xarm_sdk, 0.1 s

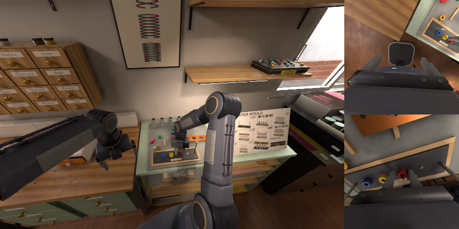R 410 -299 42, -14 9 -99, -55 -83 0, 38. L 377 20 276, 0 0 -100, 0 -100 0, 110. Base. Camera 48 -42 738, 68 -37 -63, -48 -88 0
right.set_servo_cartesian([409.7, -298.6, 41.5, 180.0, 9.3, -33.6])
right.set_gripper_position(296)
left.set_servo_cartesian([377.0, 20.4, 275.6, -179.9, 0.1, 0.0])
left.set_gripper_position(850)
base.move(0.0, 0.0, 0.0)

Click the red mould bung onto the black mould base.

right.set_servo_cartesian([409.7, -298.6, 41.2, 180.0, 9.4, -33.6])
right.set_gripper_position(119)
left.set_servo_cartesian([377.2, 20.2, 275.4, -180.0, 0.2, 0.0])
base.move(0.1, 0.0, 0.0)
